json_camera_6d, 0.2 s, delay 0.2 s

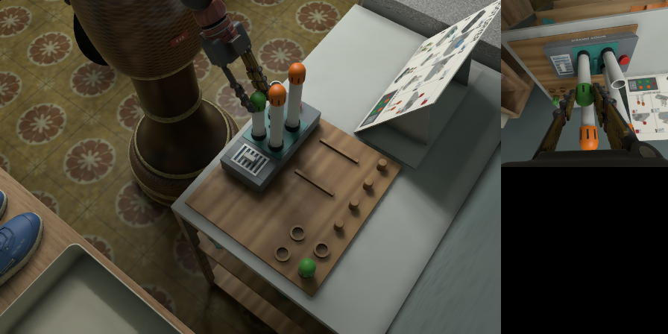R 13 -162 1050, 44 71 55, 67 -66 33, 37. Camera 1067, -3 -47 -88
{"arm": {"position": [0.013, -0.162, 1.050], "rotation": [-0.598, -0.223, 0.770, 0.671, -0.665, 0.329], "gripper": 0.037}}

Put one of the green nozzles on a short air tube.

{"arm": {"position": [0.012, -0.161, 1.054], "rotation": [-0.598, -0.222, 0.770, 0.671, -0.665, 0.329], "gripper": 0.028}}
